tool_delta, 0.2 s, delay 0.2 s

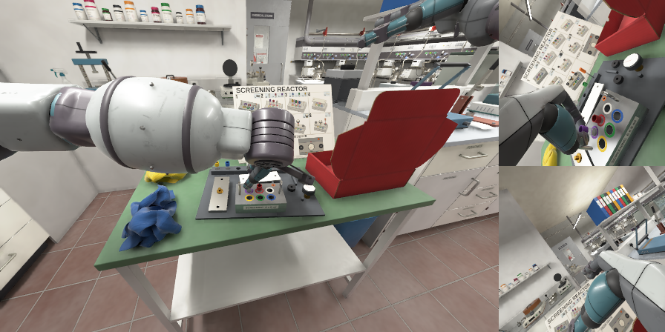R 267 -49 444, -71 26 66, 61 -24 75, 119, tips 21 -14 152, 30 130 154, 6 130 155. L 0 314 410, -38 91 18, -26 8 -96, 2, tips 21 -42 152, 24 -74 154, 9 -56 79. Camera 403, 0 54 84, 100 0 0

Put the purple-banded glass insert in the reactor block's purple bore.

R500500500 L504501509500500500498t502490497i502509498m500500500
